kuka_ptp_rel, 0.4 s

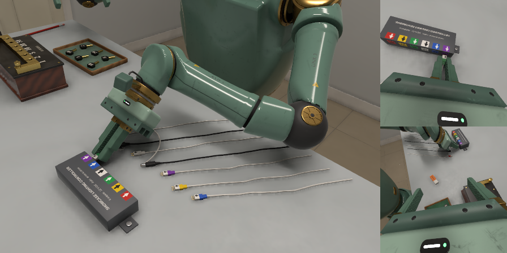R joints 63 53 -11 125 -109 108 -56, 472 -193 197, 20 74 -64, 98 -18 9, 110. L joints 75 30 -66 110 52 -103 -81, 650 120 22, 76 0 -65, 0 -100 0, 9. Torso joints 163. Camera 870 524 442, -60 -51 -62, -69 72 7

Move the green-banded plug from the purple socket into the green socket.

R: PTP_REL {A1 0.04, A2 -0.01, A3 -0.08, A4 -0.08, A5 -0.03, A6 -0.01, A7 -0.03}
L: PTP_REL {A1 -0.96, A2 4.41, A3 0.78, A4 3.33, A5 0.54, A6 1.39, A7 -0.82}
L: GRIP(0.0)
